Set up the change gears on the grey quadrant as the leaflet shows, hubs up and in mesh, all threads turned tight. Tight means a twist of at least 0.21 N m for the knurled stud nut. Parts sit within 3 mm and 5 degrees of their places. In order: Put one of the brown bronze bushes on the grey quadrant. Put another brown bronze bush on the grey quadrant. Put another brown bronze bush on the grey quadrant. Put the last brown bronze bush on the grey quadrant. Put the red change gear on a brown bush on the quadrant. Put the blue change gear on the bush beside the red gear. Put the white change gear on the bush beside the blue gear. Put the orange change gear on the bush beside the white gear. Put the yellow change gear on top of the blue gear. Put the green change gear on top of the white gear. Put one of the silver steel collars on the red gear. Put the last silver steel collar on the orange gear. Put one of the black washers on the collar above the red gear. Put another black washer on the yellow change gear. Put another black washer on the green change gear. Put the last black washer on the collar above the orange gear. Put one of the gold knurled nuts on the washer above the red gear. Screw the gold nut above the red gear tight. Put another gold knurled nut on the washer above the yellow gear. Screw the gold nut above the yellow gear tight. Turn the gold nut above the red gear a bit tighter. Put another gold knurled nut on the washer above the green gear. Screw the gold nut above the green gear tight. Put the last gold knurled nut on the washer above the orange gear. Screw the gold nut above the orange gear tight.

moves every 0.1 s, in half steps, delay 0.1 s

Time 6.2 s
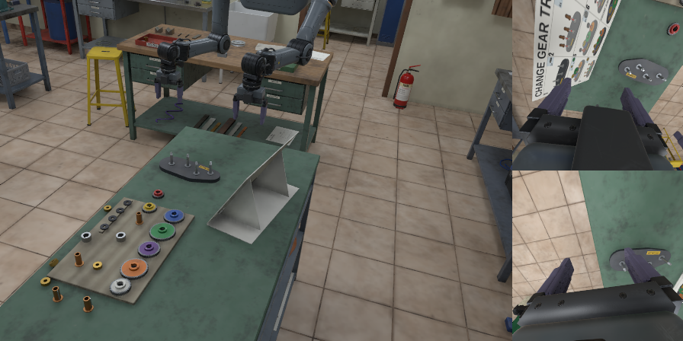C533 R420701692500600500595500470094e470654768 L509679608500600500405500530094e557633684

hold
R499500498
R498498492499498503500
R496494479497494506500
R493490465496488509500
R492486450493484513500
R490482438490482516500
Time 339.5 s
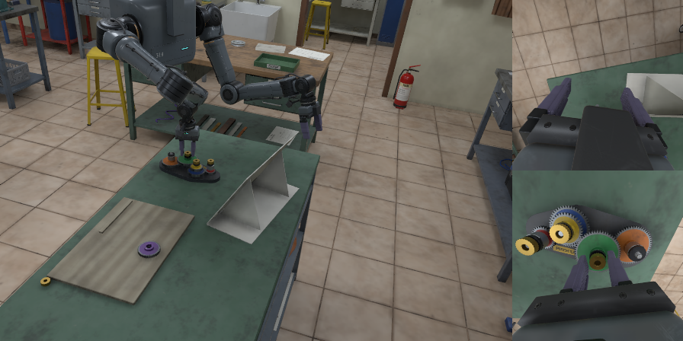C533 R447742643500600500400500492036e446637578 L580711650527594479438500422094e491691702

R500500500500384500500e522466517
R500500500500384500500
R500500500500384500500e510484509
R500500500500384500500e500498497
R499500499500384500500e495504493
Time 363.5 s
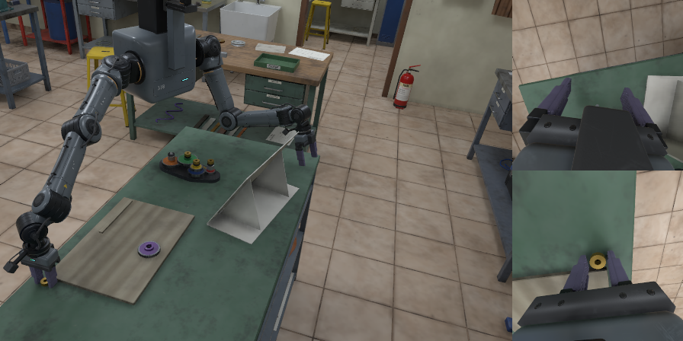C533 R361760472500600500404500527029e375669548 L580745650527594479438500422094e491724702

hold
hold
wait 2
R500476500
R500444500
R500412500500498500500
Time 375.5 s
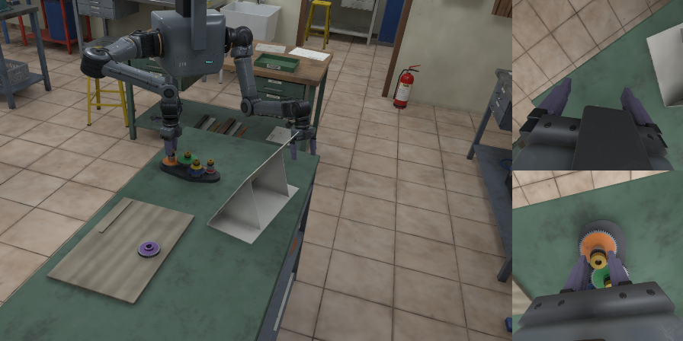C533 R429741645500600500526500597036e361645639 L576745658516594470411500453094e515724742

R500500500500388500500
R499500502500384500500
R499500502500384500500e508488501
R500500500500384500500
R501500498500384500500
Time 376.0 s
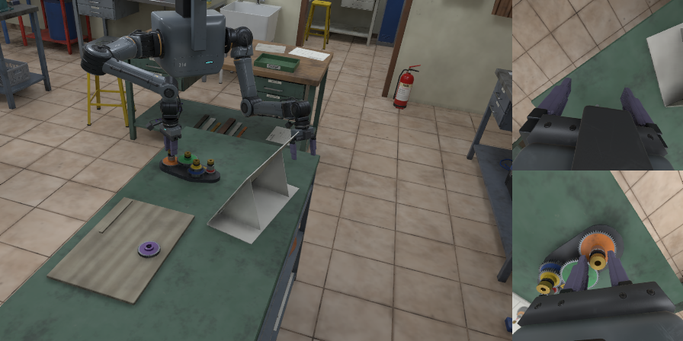C533 R429741645500600500427500568036e362642639 L576745658516594470412500453094e516724742

R500500500500382500500e506486500
R500500500500382500500
R500500500500384500500
R500500500500384500500e506486500
R500500500500384500500
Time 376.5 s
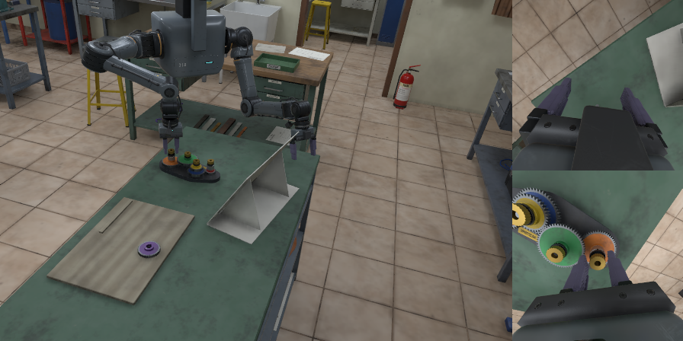C533 R429741645500600500407500464036e363639639 L576745658516594470411500453094e516725742

R500500500501384498500
R499500502501384498500
R500498500500384500500e500500500
R500500500500384500500
R500500500500384500500
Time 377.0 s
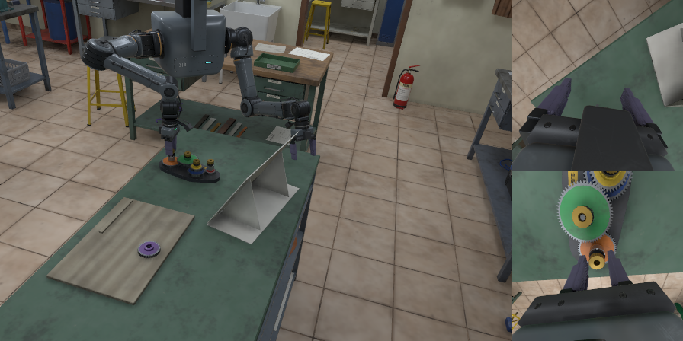C533 R429741645500600500492500400036e364637639 L576745658516594470411500453094e516725742

R500500500500382500500
R500500500500382500500e498506499
R500500500500384500500
R500500500500384500500
R500500500500392500464
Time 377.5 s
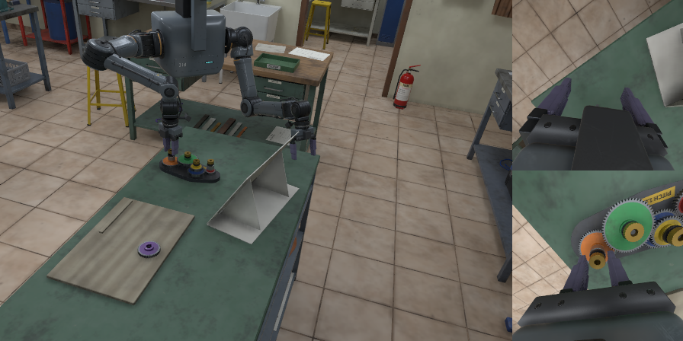C533 R429741645500600500586500449036e364637639 L576745658516594470411500453094e516725742

R500500500500434500500
R500500500500478500500
R500500500500496500500
hold
hold
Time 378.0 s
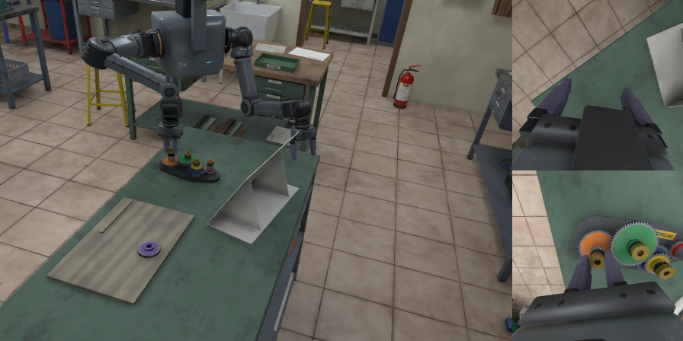C533 R429741645500600500599500488027e365636639 L576745658516594470411500453094e516725742

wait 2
R500500500500550500500e500500500
R500500500500600500500
R500500500500616500500
R502500501500616500500
R502500501500616500500e498510499
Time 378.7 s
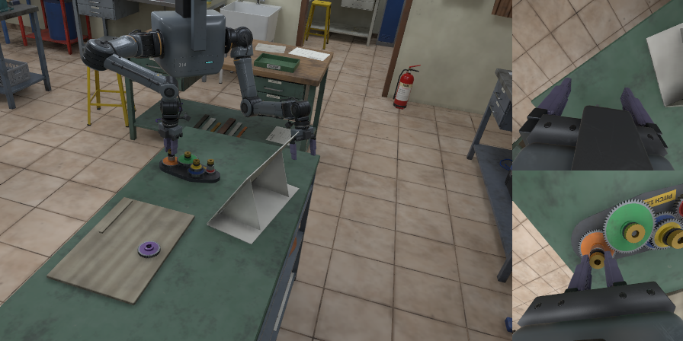C533 R429741645500600500575500434026e364638639 L576745658516594470411500453094e516725742

R503500499500616500500
R503500499500618500500
R503500499500616500500e494510500
R503500499500616500500
R503500497500616500500
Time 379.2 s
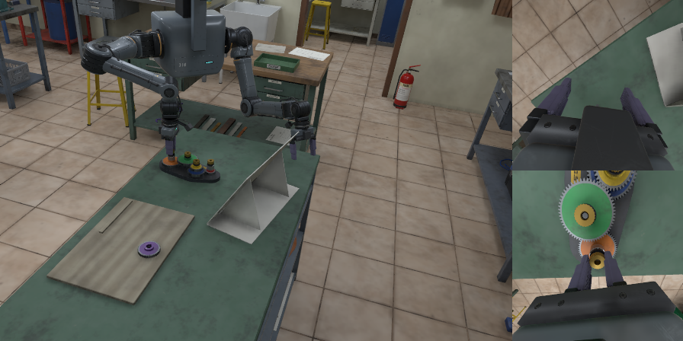C533 R428741645500600500474500404026e363641639 L576745658516594470411500453094e516725742

R503500497498618499500e498508499
R501500496498618499500
R501500496498616499500
R501500496498616499500e496512501
R501500496500618500500
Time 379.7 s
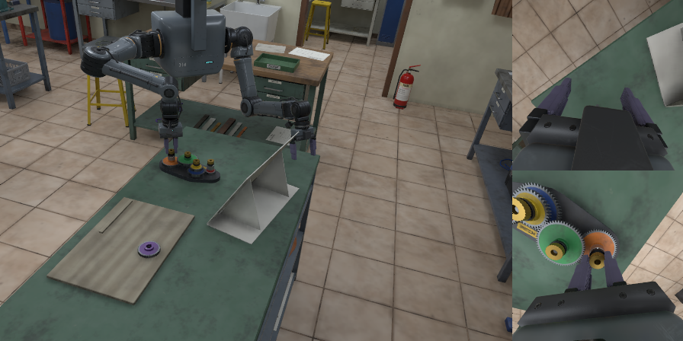C533 R429741645500600500402500481026e361644639 L576745658516594470411500453094e516724742

R499500496500618500500e497510501
R499500496498616499500e502492501
R499500496499616502500e507484498
R499500496500618500500
R499500497500618500500
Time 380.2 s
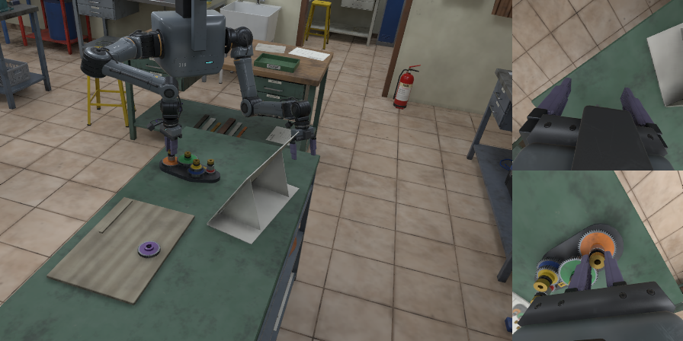C533 R429741645500600500440500580026e362644639 L576745658516594470412500453094e516725742

R499500497499616502500e498510499
R499500497499608502510e506488500 Le500500500
R499500497500568500500
Re500488500
hold
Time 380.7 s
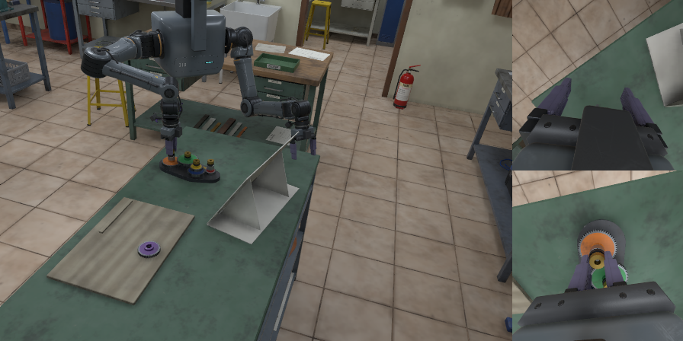C533 R429741645500600500532500595026e361645639 L576744658516594470411500453094e516724742

R498500499500492500500
R499500502499450502500
R499500502499406502500
R500500500500386500500e506486500
R500500500500384500500
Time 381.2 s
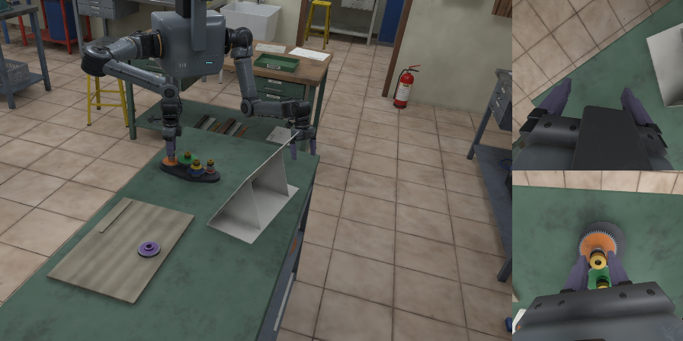C533 R429741645500600500497500600036e362643639 L576745658516594470411500453094e516725742

R500500500500384500500
R500500500500382500500e502488501
R500500500500384500500
R500500500500384500500e508486501
R500500500500384500500
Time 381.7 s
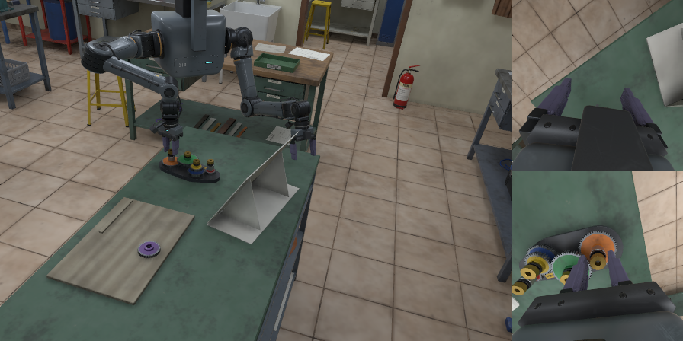C533 R429741645500600500409500540036e363640639 L576745658516594470411500453094e516725742

R500498500500384500500
R500500500500384500500e508484501
R500500500500382500500
R500500500500382500500e500506500
R500500500500384500500
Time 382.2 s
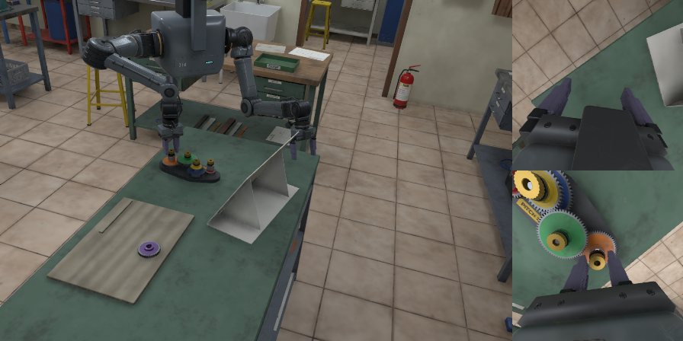C533 R429741645500600500424500435036e365636639 L576745658516594470411500453094e516724742

R500500500500384500500
R500500500500384500500
R500500500500384500500e500508500
R500500500500384500500
R500500500500384500500
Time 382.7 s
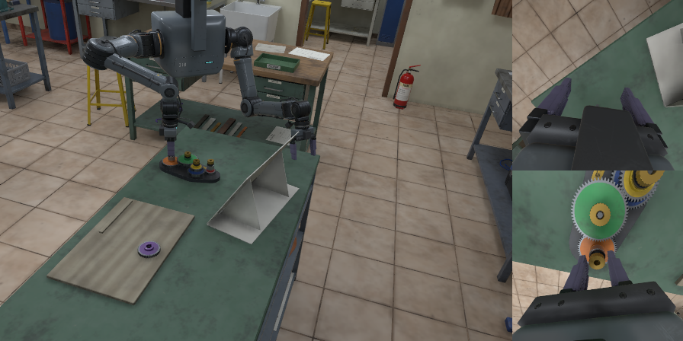C533 R429741645500600500525500403036e364637639 L576745658516594470411500453094e516724742

R500500500500382500500
R500500500500382500500e510484501
R500500500500392500463
R500500500500434500500
R500500500
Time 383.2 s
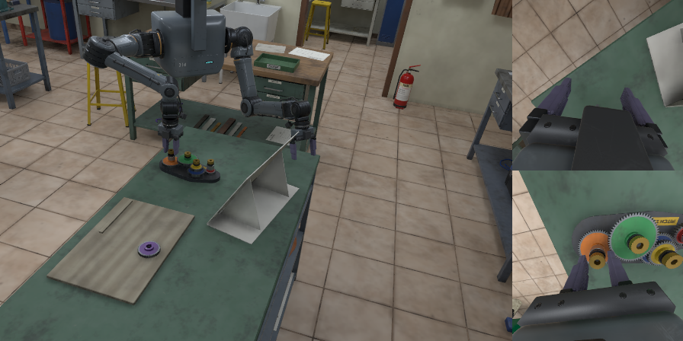C533 R429741645500600500598500478036e366634639 L576745658516594470411500453094e516724742

hold
R500500500500500500500
hold
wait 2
R500500500500550500500
R500500500500600500500
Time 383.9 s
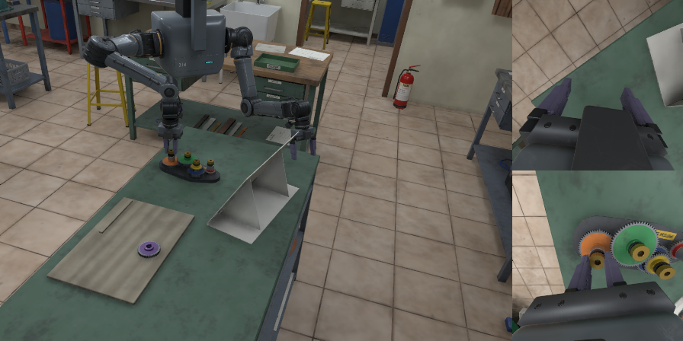C533 R429741645500600500599500488026e366634639 L576745658516594470411500453094e515724742

R500500500500616500500e498510499
R500500500500616500500
R500500500500616500500
R503500499500616500500
R503500499500616500500e496510499
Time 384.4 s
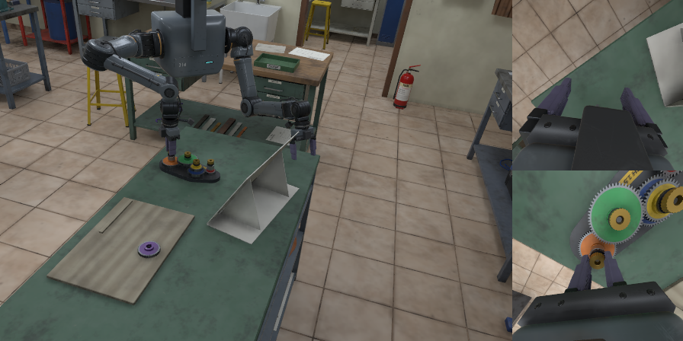C533 R429742645500600500539500408026e364638639 L576745658516594470411500453094e516724742

R503500499501616498500
R503500499500616500500
R501500498500618500500e496510501
R501500496500618500500
R501500496500616500500
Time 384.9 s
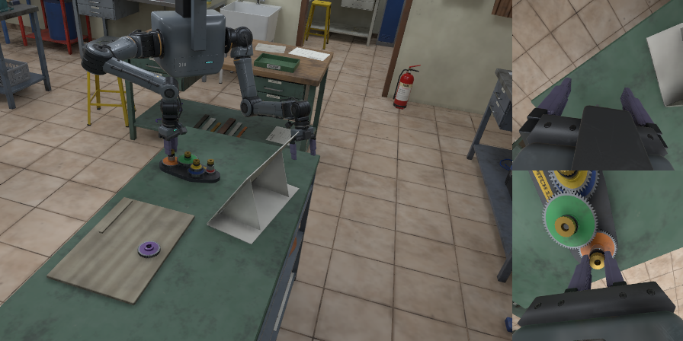C533 R429742645500600500434500425026e363641639 L576745658516594470411500453094e516725742

R501500496498616499500e494512500
R501500496498618499500
R501500496498618499500e500506500
R499500496500616500500
R499500496500616500500
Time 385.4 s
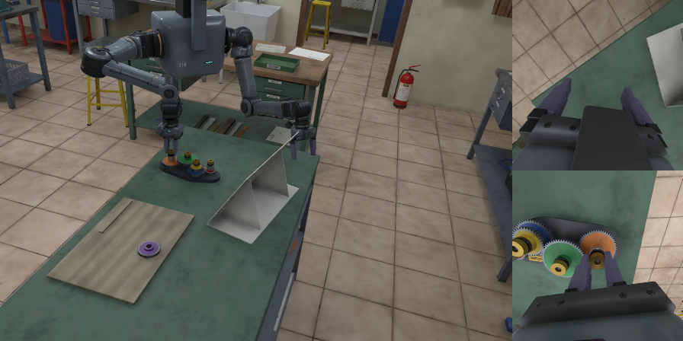C533 R429742645500600500403500526026e362644639 L576745658516594470411500453094e515724742

R499500496500618500500
R499500497499618502500e503492499
R499500497499616502500e509482499
R499500497499616502500
R499500497500608500510
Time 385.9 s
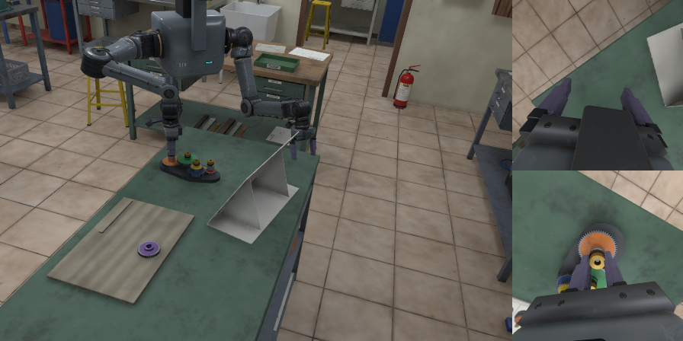C533 R429742645500600500481500598026e361645639 L576745658516594470412500453094e516725742

R499500497500568500500e500500500
hold
hold
R499500502500492500500
R499498502500450500500
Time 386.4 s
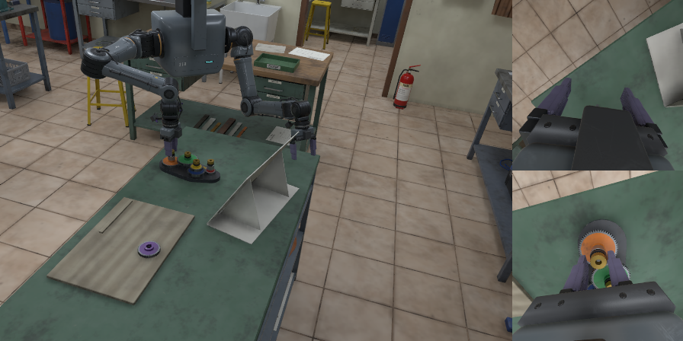C533 R429742645500600500533500594036e361645639 L576745658516594470411500453094e515724742

R500500500500406500500
R501500498500388500500
R500500500500384500500e506484500
R500500500500384500500
R500498500500384500500
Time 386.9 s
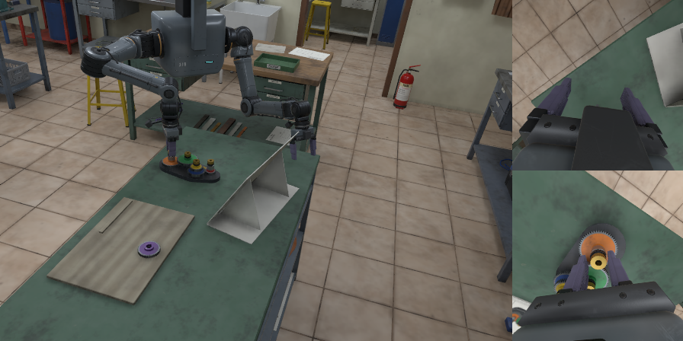C533 R429742645500600500454500589036e362644639 L576745658516594470412500453094e516724742

R500500500500384500500
R500500500500382500500e506486500
R500500500500382500500
R500500500500384500500
R500500500500384500500e506484500
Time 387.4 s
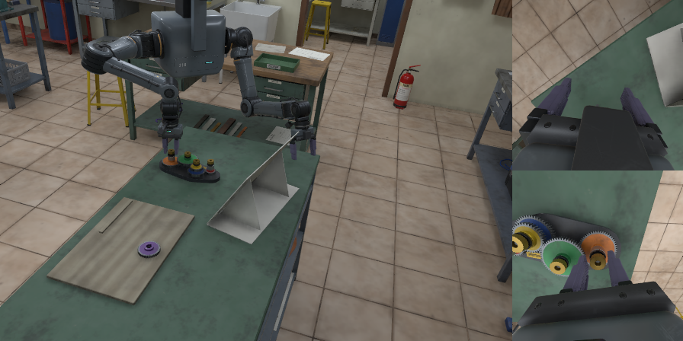C533 R429742645500600500400500497036e363641639 L576745658516594470412500453094e516725742

R500500500500384500500
R500500500500384500500
R499500502500384500500e502486501
R500500500500382500500
R500500500500382500500e500504500
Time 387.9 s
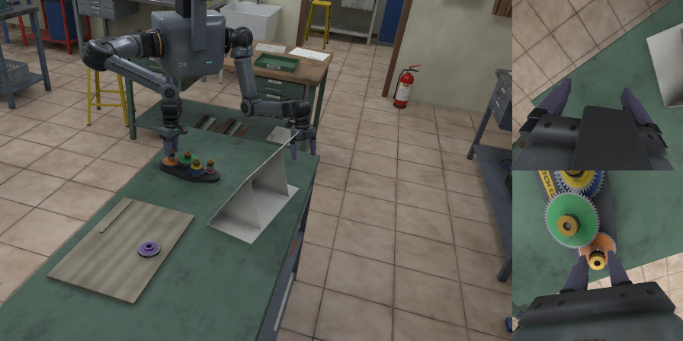C533 R429742645500600500459500409036e365637639 L576745658516594470411500453094e516725742

R500500500500384500500
R500500500500384500500
R500500500500384500500
R500500500502384501500e498506499
R500500500502384501500
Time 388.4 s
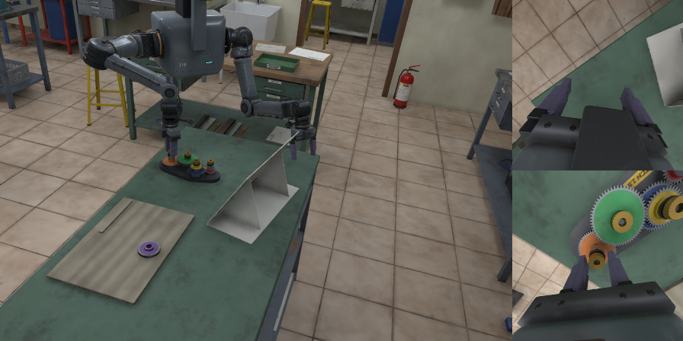C533 R429742645500600500565500424036e365636639 L576745658516594470411500453094e516725742

R500500500500392500463
R500500500500432500500
R500500500
hold
hold
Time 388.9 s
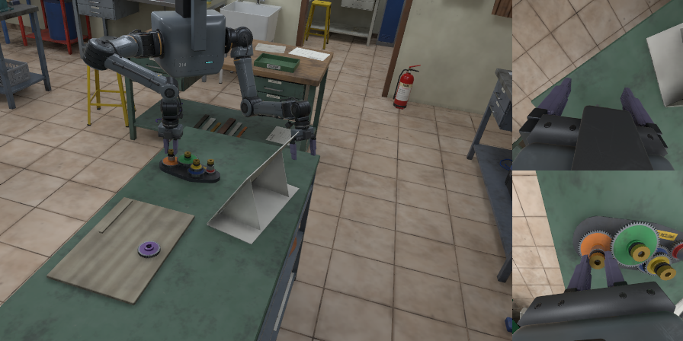C533 R429742645500600500599500488027e365637639 L576745658516594470411500453094e516724742

hold
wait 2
R500500500500550500500
R500500500500600500500
R500500500500614500500
R500500500500616500500e494508500
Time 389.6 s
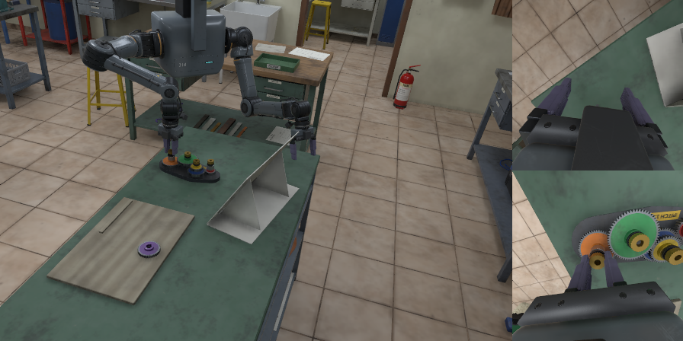C533 R429742645500600500588500452027e364638639 L576745658516594470411500453094e516724742

R501500498500616500500
R503500499500616500500
R503500499500618500500
R503500499500616500500e500508500
R503500499500616500500
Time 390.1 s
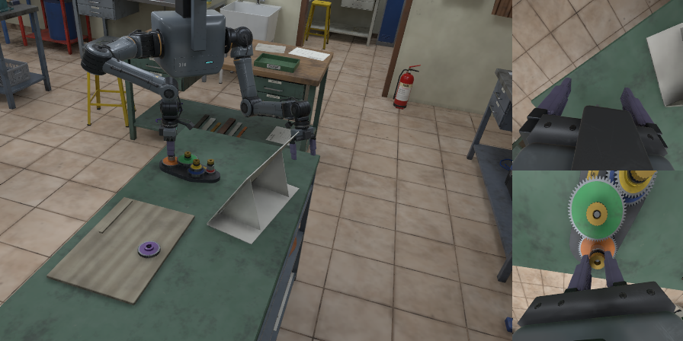C533 R428742645500600500496500400027e362642639 L576745658516594470411500453094e516724742

R501500498500618500500
R501500496500618500500
R501500496500616500500e502506501
R501500496500616500500
R501500496498616499500
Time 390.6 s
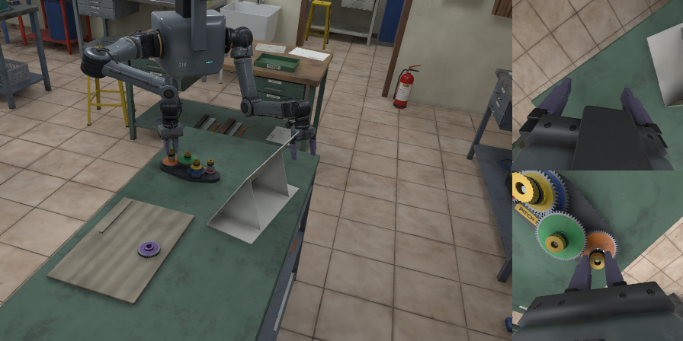C533 R429742645500600501408500460027e361645639 L576745658516594470412500453094e516725742

R501500496497618501500
R501500496500616500500e506494500
R499500496500616500500e504482499
R499500496500618500500
R499500497500618500500
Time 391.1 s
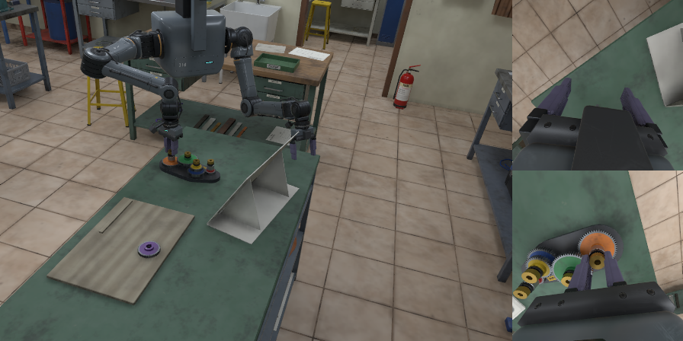C533 R429742645500600500424500565027e361645639 L576745658516594470411500453094e516725742

R499500497499616502500e503508499
R499500497500616500500e504490499 Le500500500
R499500497500610500510e506486500
R499500497500568500509
hold
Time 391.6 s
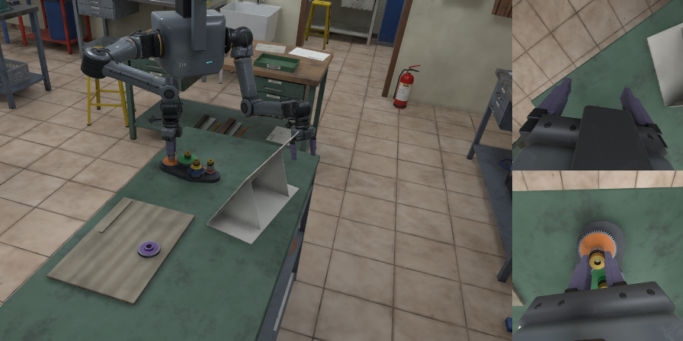C533 R429742645500600500524500597027e362645639 L576745658516594470411500453094e516725742

hold
hold
hold
R499500502500492500500
R499500502500450500500
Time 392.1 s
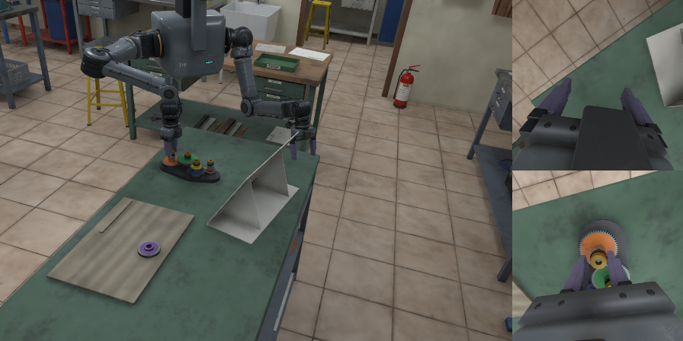C533 R429742645500600500533500594036e361645639 L576745658516594470411500453094e515725742

R500500500500406500500e506488500
R500500500500388500500
R500498500500384500500
R500500500500382500500e506488500
R500500500500382500500
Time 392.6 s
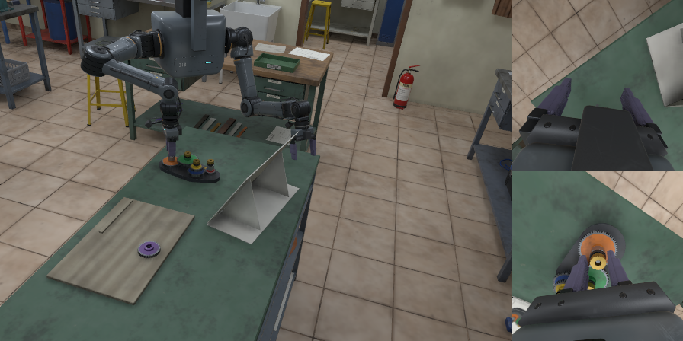C533 R429742645500600500454500589036e362643639 L576745658516594470411500453094e516725742

R500500500500384500500
R500500500500384500500e506486500
R500500500500384500500
R500498500500384500500
R500500500500384500500e506486500
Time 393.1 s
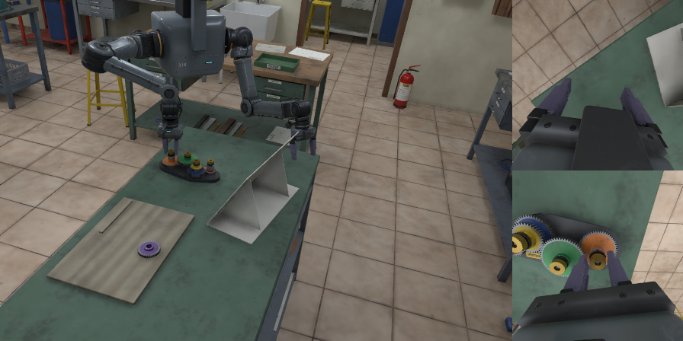C533 R429742645500600500400500497036e364640639 L576745658516594470411500453094e516725742

R500500500500384500500
R500500500500384500500
R500500500501384498500e497504501
R500500500501384498500
R500500500500384500500
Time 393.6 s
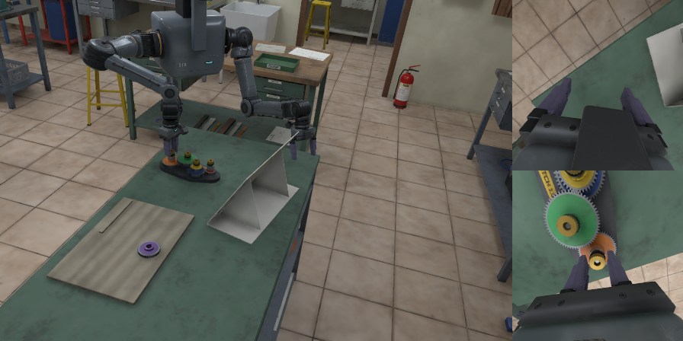C533 R429742645500600500459500409036e365637639 L576745658516594470411500453094e516725742

R500500500500382500500
R500500500500382500500e498506499
R500500500500384500500
R500500500500384500500
R501500498500384500500
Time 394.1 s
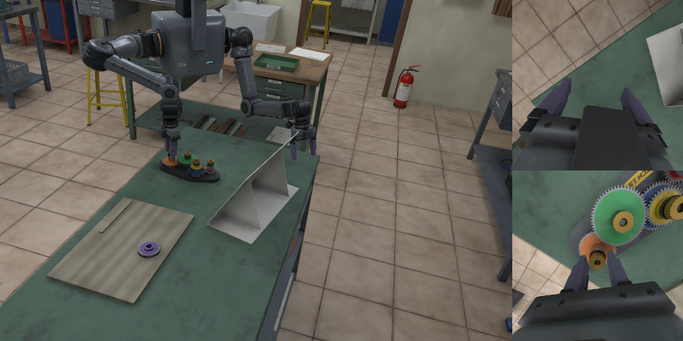C533 R429742645500600500564500424036e365637639 L576745658516594470411500453094e516724742

R500500500500392500464
R500500500500432500500
hold
hold
R500500500500500500500
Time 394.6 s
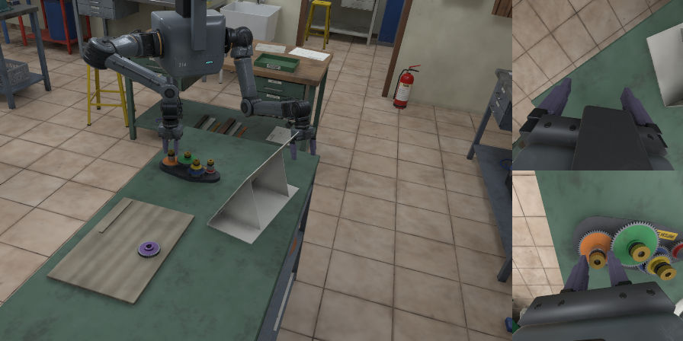C533 R429742645500600500599500488036e365636639 L576745658516594470411500453094e515724742

hold
hold
hold
R500500500500550500500e502500501
R500500500500598500500
R500500500500614500500
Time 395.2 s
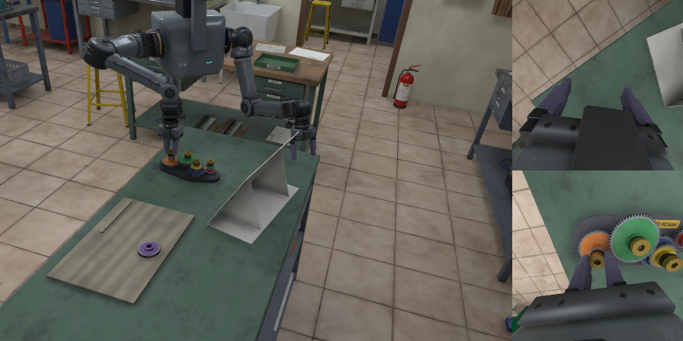C533 R429742645500600500593500462026e365636639 L576745658516594470411500453094e516725742

R502500501500614500500
R502500501500614500500e498510499
R503500499500616500500
R503500499500616500500
R503500499500616500500e498510499
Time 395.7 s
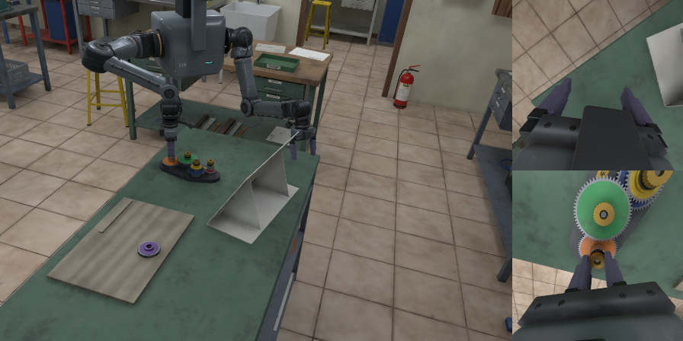C533 R428742645500600500508500400026e364640639 L576745658516594470411500453094e516725742

R503500499500616500500
R503500497498616499500
R503500497498614499500
R501500496498614499500e496508501
R501500496498616499500
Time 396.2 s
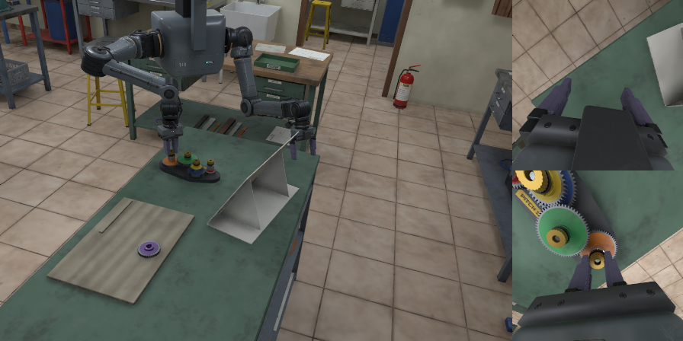C533 R429742645500600501415500447026e362644639 L576745658516594470411500453094e515724742

R501500496498616499500
R501500496500616500500e500506500
R499500496500616500500
R499500496500616500500
R499500496500612500500e498508499 Le500502500
